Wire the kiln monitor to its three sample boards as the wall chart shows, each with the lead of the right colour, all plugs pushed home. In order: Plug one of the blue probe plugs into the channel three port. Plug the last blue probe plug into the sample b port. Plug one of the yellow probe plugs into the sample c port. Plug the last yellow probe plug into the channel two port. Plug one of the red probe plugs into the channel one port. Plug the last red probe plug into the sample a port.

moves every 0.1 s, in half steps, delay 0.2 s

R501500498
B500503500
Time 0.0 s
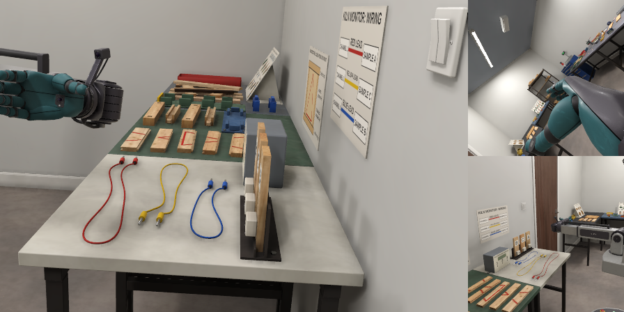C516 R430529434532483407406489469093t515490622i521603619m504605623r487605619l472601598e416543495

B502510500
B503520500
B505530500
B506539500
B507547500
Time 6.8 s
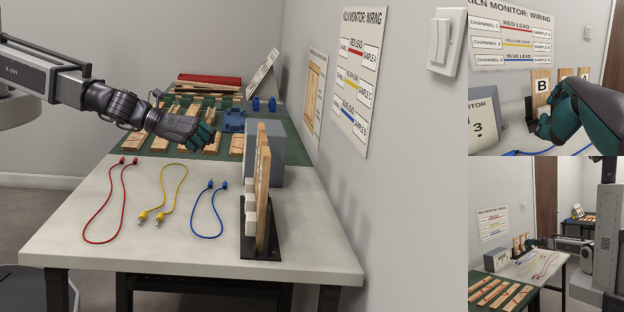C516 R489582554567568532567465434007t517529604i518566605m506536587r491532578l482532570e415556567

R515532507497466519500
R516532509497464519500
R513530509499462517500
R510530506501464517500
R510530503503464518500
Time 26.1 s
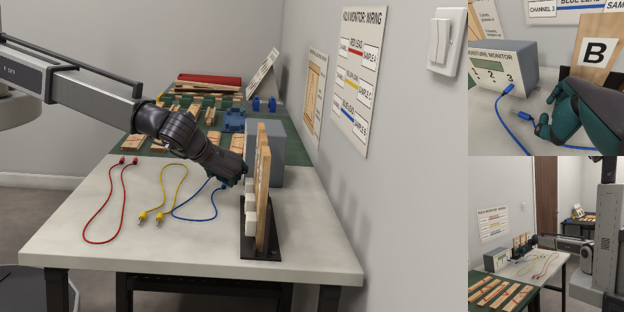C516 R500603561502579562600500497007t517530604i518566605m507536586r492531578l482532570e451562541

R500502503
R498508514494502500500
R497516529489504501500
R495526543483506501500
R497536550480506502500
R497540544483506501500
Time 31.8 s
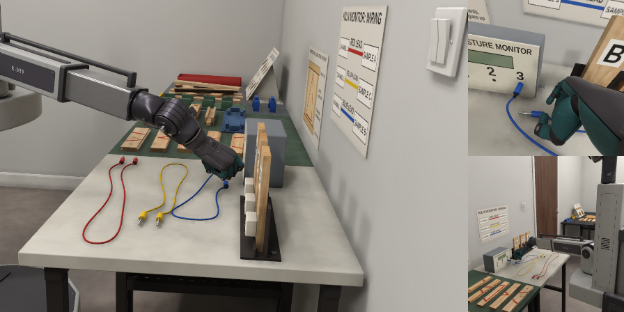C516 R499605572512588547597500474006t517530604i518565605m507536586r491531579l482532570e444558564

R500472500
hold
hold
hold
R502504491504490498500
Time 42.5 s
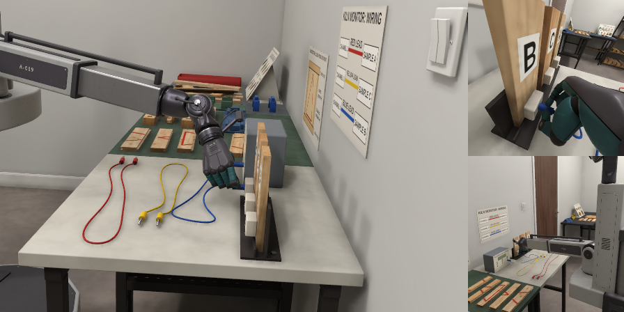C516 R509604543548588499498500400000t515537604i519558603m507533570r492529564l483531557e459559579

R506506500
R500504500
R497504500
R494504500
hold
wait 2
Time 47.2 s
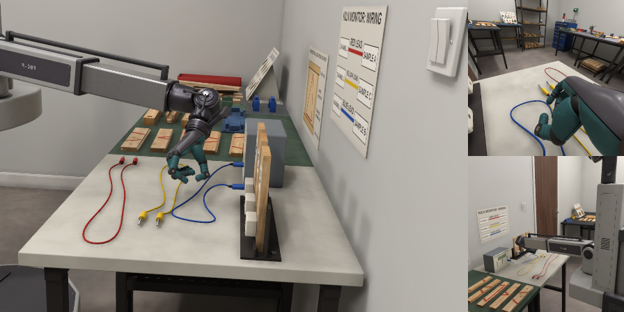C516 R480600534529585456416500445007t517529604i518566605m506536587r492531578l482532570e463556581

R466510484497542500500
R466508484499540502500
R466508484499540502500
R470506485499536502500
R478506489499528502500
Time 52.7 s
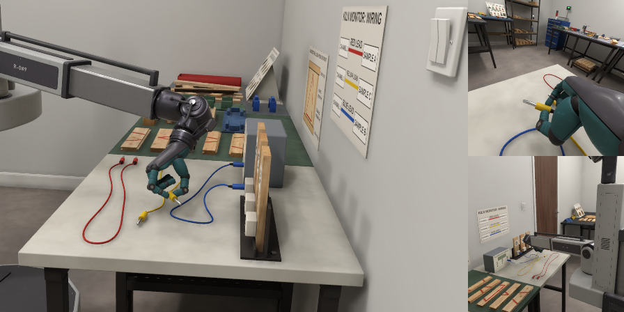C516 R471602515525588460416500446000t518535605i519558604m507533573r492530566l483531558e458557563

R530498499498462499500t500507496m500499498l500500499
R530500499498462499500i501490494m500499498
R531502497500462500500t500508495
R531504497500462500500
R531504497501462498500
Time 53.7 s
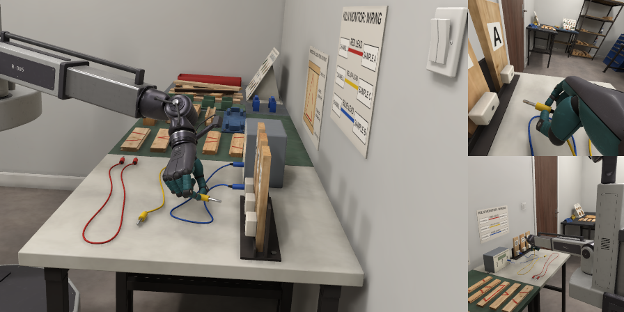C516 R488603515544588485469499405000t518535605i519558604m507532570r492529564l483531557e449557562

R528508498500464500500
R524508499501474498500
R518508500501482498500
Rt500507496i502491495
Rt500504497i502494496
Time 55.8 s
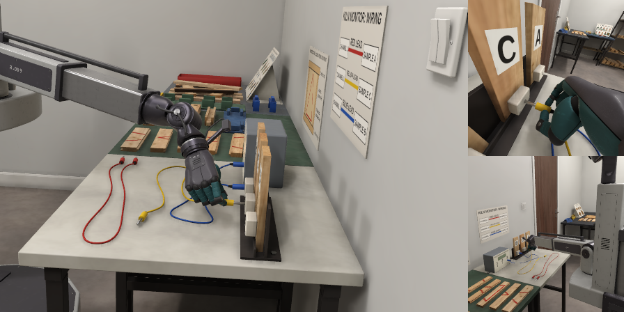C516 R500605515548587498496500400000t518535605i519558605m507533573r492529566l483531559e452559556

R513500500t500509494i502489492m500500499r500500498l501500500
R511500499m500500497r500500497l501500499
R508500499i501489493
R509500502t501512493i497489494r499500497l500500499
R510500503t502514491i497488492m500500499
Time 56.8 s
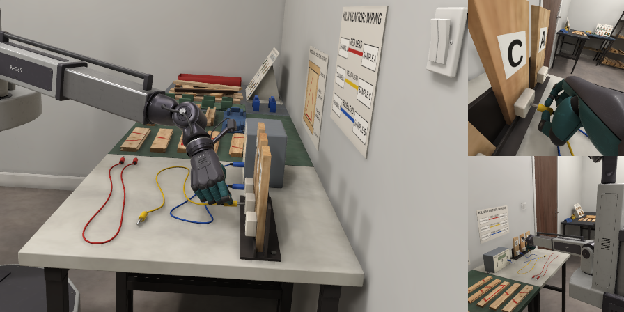C516 R504604515549587498496500400000t515536605i520557604m507533570r492529564l482531557e455559555

R518504500i504481486
R518504500
R521504500
R523504501
R523506501
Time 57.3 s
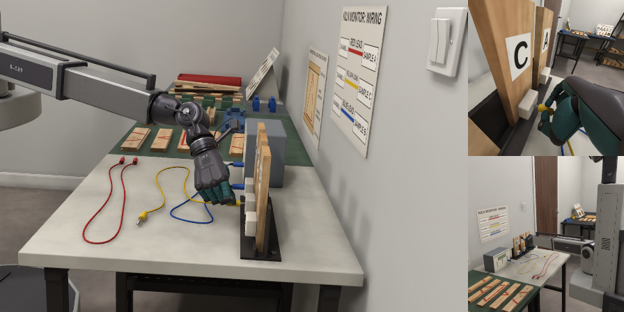C516 R506604515548587498496500400000t516536605i519557604m507533570r492529564l482531557e458559555

R521506500
hold
hold
hold
R506504500
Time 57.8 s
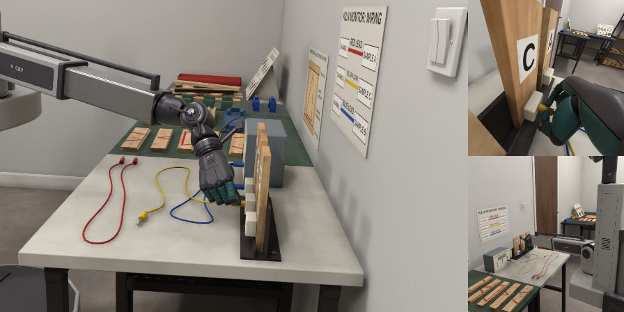C516 R508604515548587498496500400000t516536605i519557604m507533570r492529564l482531557e460559555

R500504500
R497504500
R496504502
hold
R497502500t505520483i504482486r500500499
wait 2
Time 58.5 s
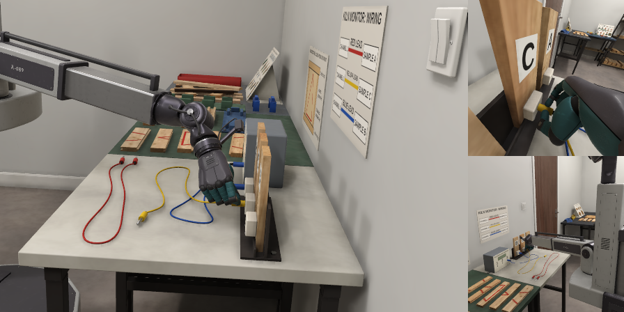C516 R508604515549587498497500400000t517536605i519557604m507533570r492529564l482531557e459559555

Rt502511493i502490494
Rt499500500i500499500r499500500l499500500
Rt499499500i499501500r499500500l499500500
Ri499501500r500500501l501500500
Rt500498500i500501500r501500500l501500500
Rt500498500i500501500
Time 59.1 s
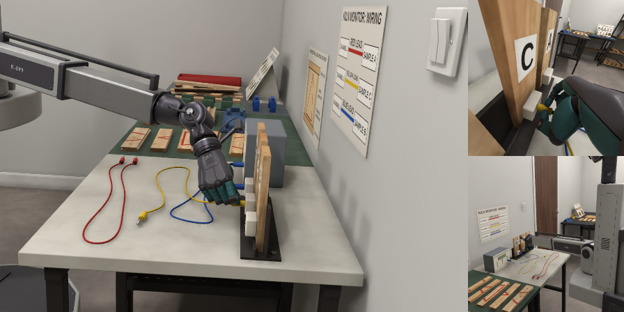C516 R508604515548588498497500400000t518536605i520558604m507533570r491529564l481531557e459559555

Rt499494500i499505501m500500501r500500501l500500501
Rt499492499i498509501m500501508r500500505l501500505
Rt500495499i498509501m500501511r499501510l500501509
Rt500500499i499504500m499502511l500501506
Ri500499500m500501506r499501506
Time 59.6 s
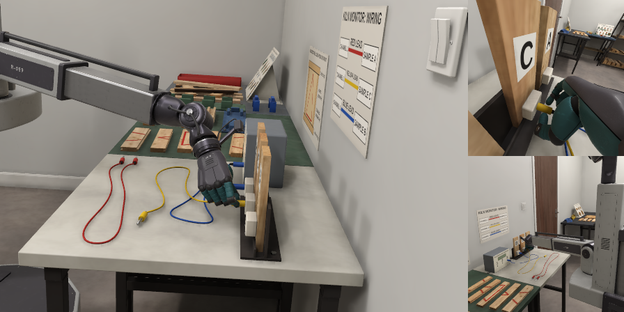C516 R507605515548588498496500400006t517528605i518565605m507533575r492529567l482530559e459559555

Rm500501504r500502505l500501506
R497492500500502500500m500501503
R489482501l500501505
R480474502501508498500m500501502
R476476503500520494500m500501502
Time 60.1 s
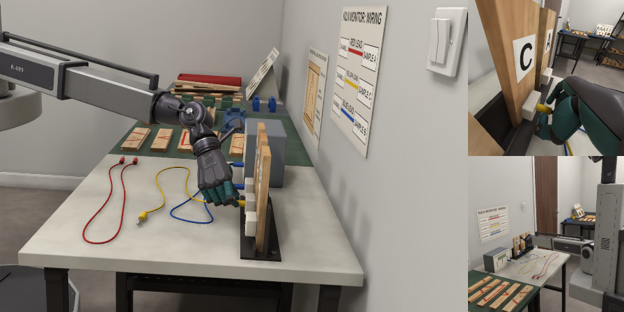C516 R507603515548587498496500400006t517529604i518566605m507535584r492531578l482532569e459558555

R472480505498528493500l500500501
R467484508496534492500
R462488507498536490500
R460492510496538492500
R460498510498538493500
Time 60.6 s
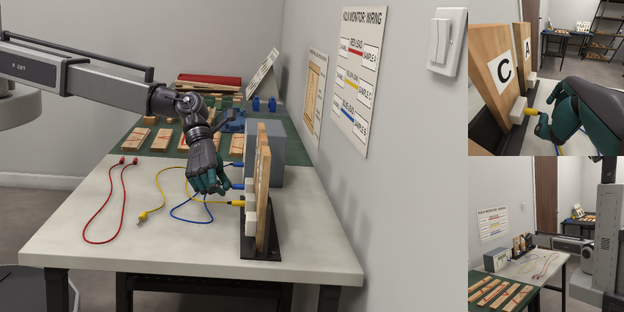C516 R499598516552584486474500403006t517530604i518566605m507536586r492532578l482532570e456555561

R460502513497538495500
R460504513498538496500
R460504513497538497500
R460506510498538499500
R460508510500538500500
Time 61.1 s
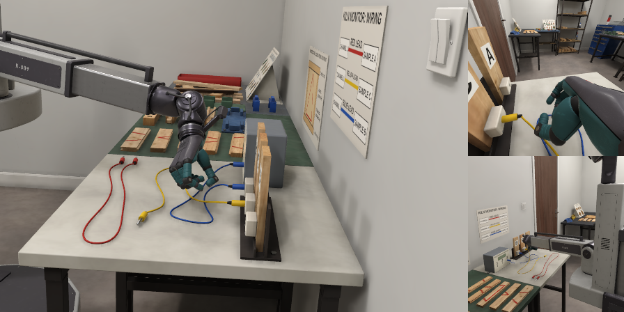C516 R488597519549581467444500417006t517529604i518566605m507536587r492532578l482532570e454556569

R460508513500540500500
R460508513500540503500
R461510512502538504500
R460510510505538504500
R458510512506538502500
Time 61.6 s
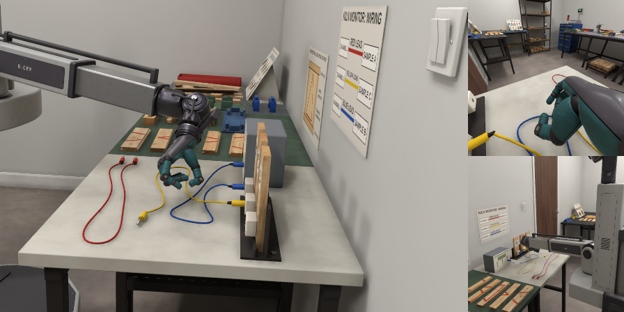C516 R477599521535580452419500441006t517529604i518566605m507536587r492532578l482532570e457557573

R461508512507538504500
R461508512507538504500
R460510510509540505500
R460510510509538505500
R461508509510538503500
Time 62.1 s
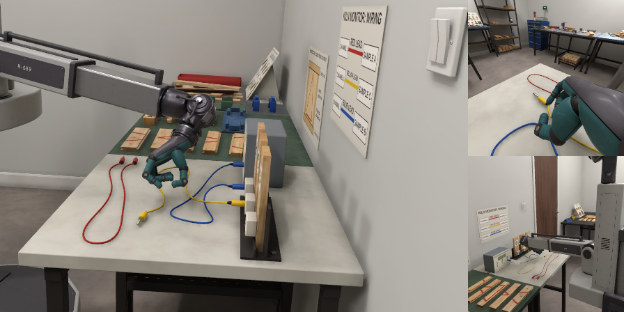C516 R466601525516583447404500471006t517529604i518566605m507536587r492532578l482532570e460557572

R465508510512534502500
R469508508510530501500
R479506506507522501500
R492502501
R498500499
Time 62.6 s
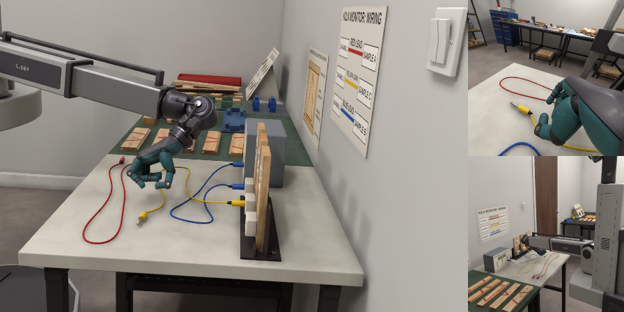C516 R456603528500587451400500501006t517529604i518566605m507536587r492532578l482532570e461557566

hold
hold
R502510486502502501500
R502520470500504500500
R502530454500506500500
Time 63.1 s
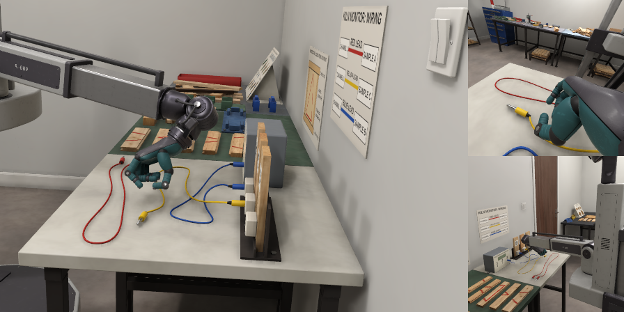C516 R455603527498588452400500503006t517529604i518566605m507536587r492532578l482532570e461557564

R500538448500508500500
R500542453500508500500
R502542467
R500536482500502500500
R499526492
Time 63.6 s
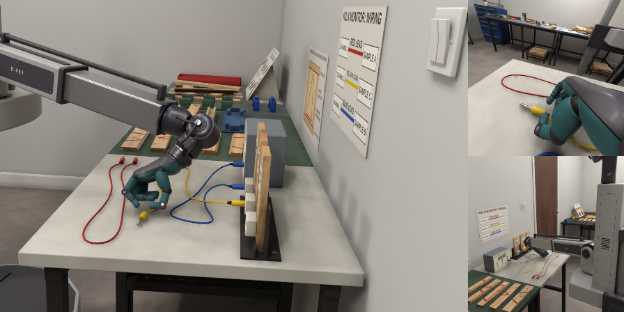C516 R455612516495588452400499510006t517529604i518566605m507536587r492532578l482532570e464564553

hold
R500506500
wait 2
Rt500503500i500497500
Rt500505500i501496500
R503506500
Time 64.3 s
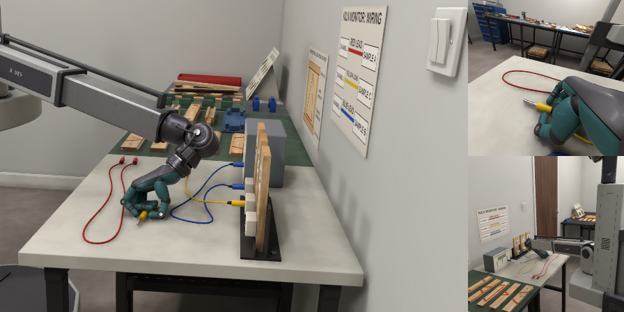C516 R455616515495588452401499510006t518529604i518565604m507536587r492532578l482532570e464569551

Ri500496500
Ri500496500
R500506500i499500500
Rt499500499i500498499m500500499r500499499
Rt500504498i501496498m500499496r500499496l501500497
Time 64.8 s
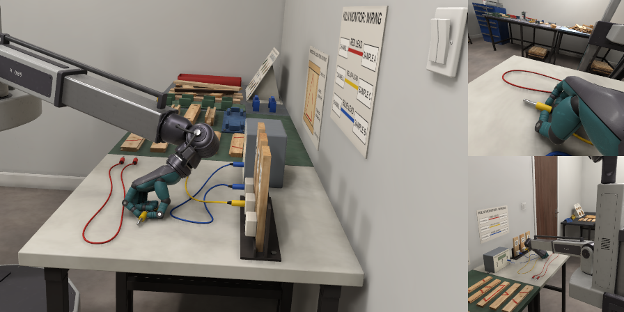C516 R455616515495588452401500510000t519534604i519560604m507536587r492532578l482532570e464569551

Rt499506497i501493497m500498496l502499496
Ri501494497m500498496r500499496
Rt499507497i501492496m500498496r500499496l502500496
Rm500498496r500499496l501499496
Rm500499496r500499496l501499496
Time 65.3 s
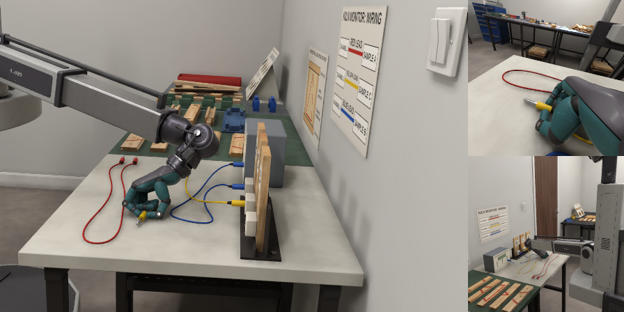C516 R455616515495588452401500510000t519535603i519559603m507534582r492530574l483531566e464569551

R500492500m500499496r500499496l501499496
R500478500500498500500m500499496r500499496l501500496
R500460506500490500500t500505497i502493496m500499496r500499496
R500446518500478500500t500502498i501495498m500499496r500499496l500500498
R498444540500470500500t500501499i501496499m500500497l500501499
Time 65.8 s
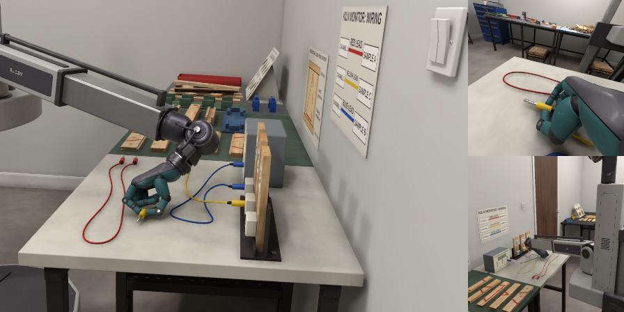C516 R455613515495588452400500509000t518536604i519559604m507532576r492529569l484530559e464567551

R496454560500464500500i500496498m500501499r500501498l500501501
R495468577500462500500
R497484584500462500500m500501501
R499492588500460500500t500503498i501495497m500501500r499500498
R500498587502462501500t500504497i501494497m500500499r499500497l501500500
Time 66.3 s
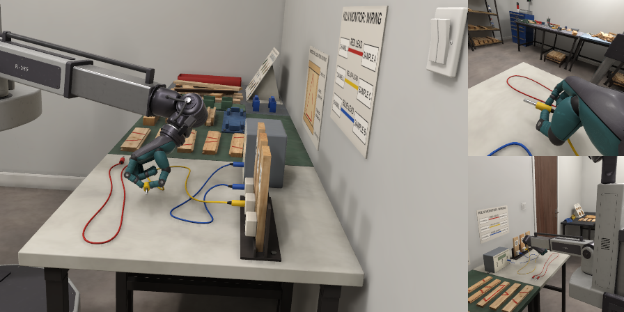C516 R455602529510588453402500479000t518536604i519560604m507532573r492529566l483531558e455557568

R503502586502462501500i501493497m500500498l501500499
R511504586500462500500t500505497i502492496m500500498r500500497
R517502582500462500500t500506496m500500498
R522502582502462501500t500507496i502492495
R528502581502462501500
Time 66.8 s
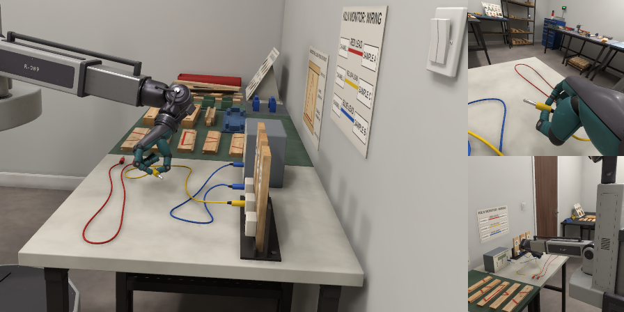C516 R457601552525588459415499447000t518536604i519559604m507533571r492529565l483531557e443556594

R533502578503462500500
R540502576503460500500
R544502574501460498500
R547502571500460500500
R548500570502460501500
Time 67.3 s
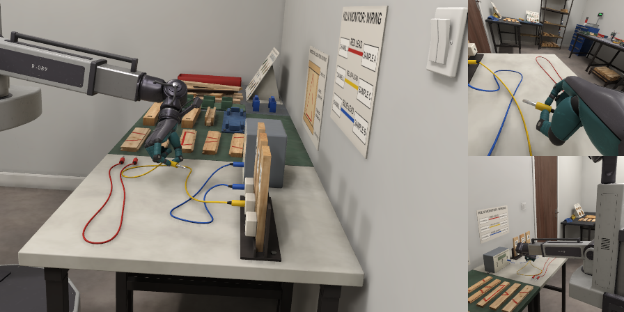C516 R465602574537588471439499421000t518536604i520559604m507533570r492529565l483531557e437556613

R552500568502462501500
R554500567501462498500
R554502567501460498500
R552502565503462500500
R552504557502464501500
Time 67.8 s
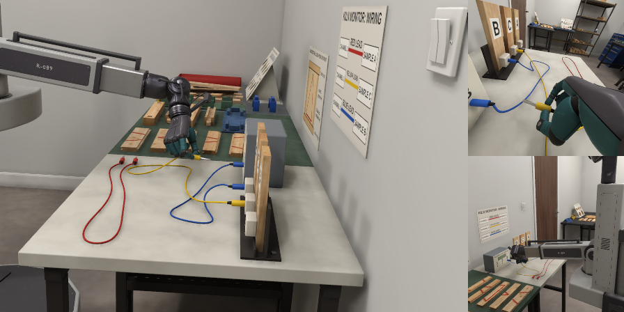C516 R479602593544589485470499405000t518536604i520559604m507533570r492529565l483531557e438556626

R549506544500468500500
R543510526501476498500
R535512511501484498500
R523510501501492498500
Rt501506496i500494497
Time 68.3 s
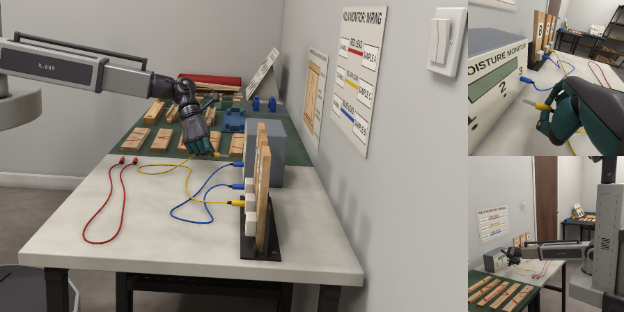C516 R491604605546589498497499400000t518536604i520559604m507533570r492529565l483531557e441557633

Rt501503497i499496498
Ri499497499m500500501l500500501
Rm500500502r499501499l500500502
Rt500502498i501496498m500500503r499501500
Rl501500503
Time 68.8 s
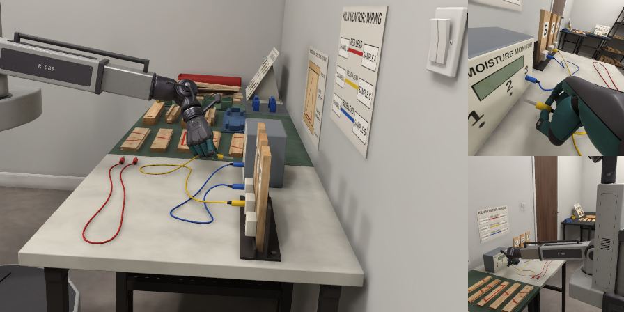C516 R493605605546589499499500400000t519536604i519560605m507533571r492529565l483531557e443558632

R500500497
hold
hold
hold
R513502498501500498500
R525502498501500496500
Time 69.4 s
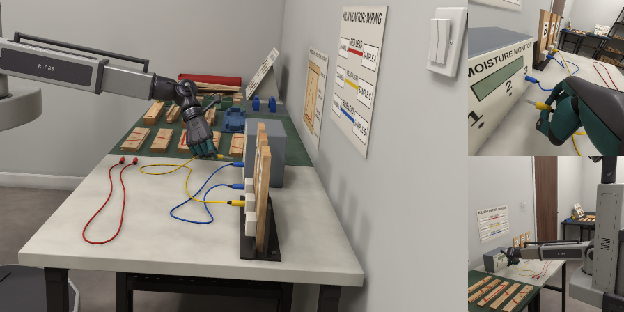C516 R493605605546589499499500400000t519536603i519560605m507532573r492530566l483531559e442558632

R531502497
R528502498
R523500498
R517500499
R514500499
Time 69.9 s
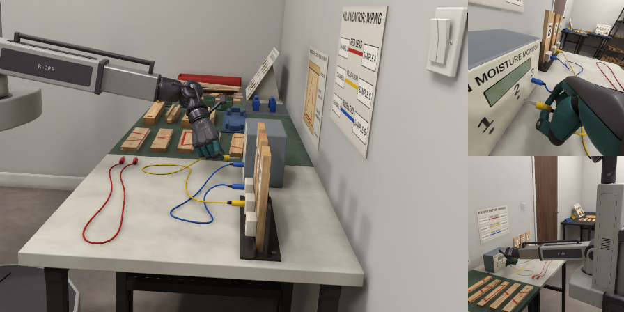C516 R499605605548588499499500400000t519536603i519560605m507532573r492530566l483531559e447559632

R513500498
hold
hold
hold
R506500500t500504498i501493496m500500501r500500499
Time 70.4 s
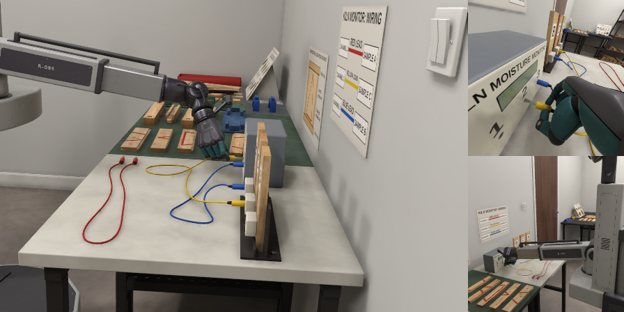C516 R502605605548588499499500400000t519536603i519560605m507532573r492530566l483531559e451559632

R511500499t500507496i502490494m500501500r500500498l501500501
R513500498m500500499r500500497l501500500
R510500498t500509495i502490494m500500497l501500499
R510500498
R508500499t501511494i501488493
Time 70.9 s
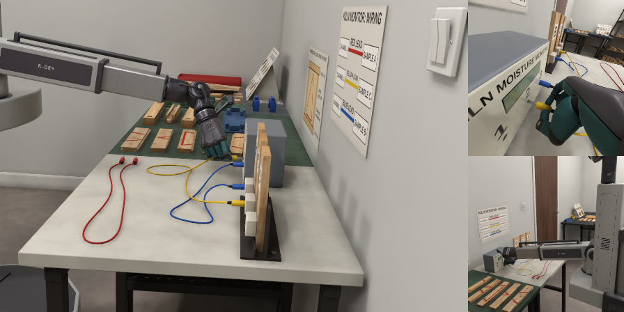C516 R504605605548588499499500400000t518536604i520559604m507533573r492529566l483531558e452559632

R508500499t502513492i502486492
R508500499t502515490i500485490r500500498l501500500
R511500499t503518488i498484489m500500499
R511502499t504519487i502483488
R513502498t505520486i503483488
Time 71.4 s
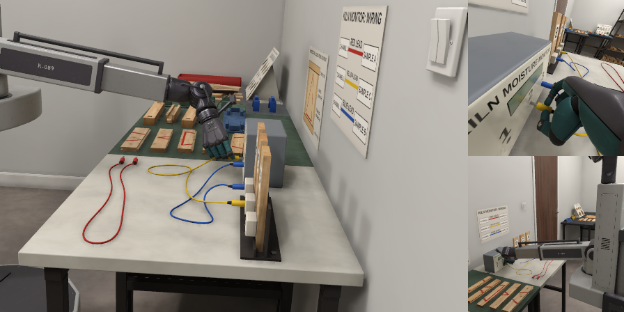C516 R505605605548588499499500400000t517536604i521557603m507533571r492529564l483531557e454559632

R513502498t505520485
R515504497
R520504498
R523504498
R524504497
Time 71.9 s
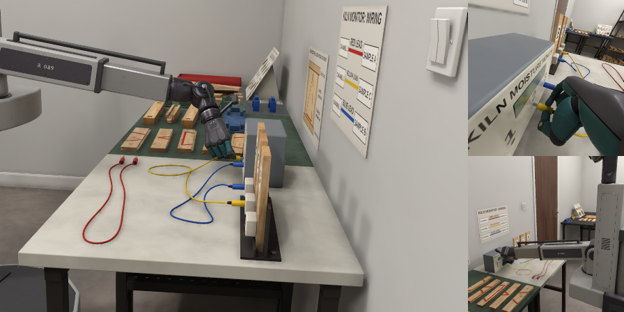C516 R507605605548588499499500400000t516537604i519557603m507533570r492529564l483531557e455559632

R521504497500500500500
R520504498
hold
Rt504519487i504482487
hold
